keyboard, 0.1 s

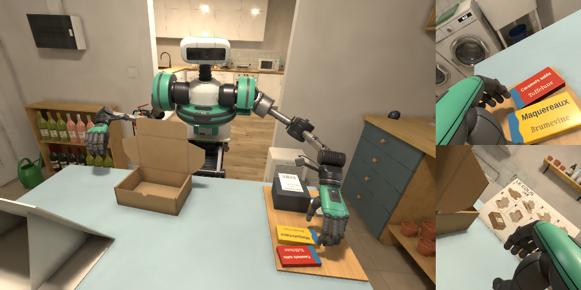R -486 420 777, 12 87 -48, 21 -50 -84, 47, tips 15 16 124, 21 78 125, 4 78 126, -13 78 122, -28 81 109. L 315 477 440, -19 98 -3, 1 4 100, 74, tips 15 -2 124, 21 -91 125, 4 -92 125, -13 -92 122, -27 -91 108. Base. Camera 1341, 2 43 90, 100 -4 0

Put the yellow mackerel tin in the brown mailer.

R> x1 L> d3 f1
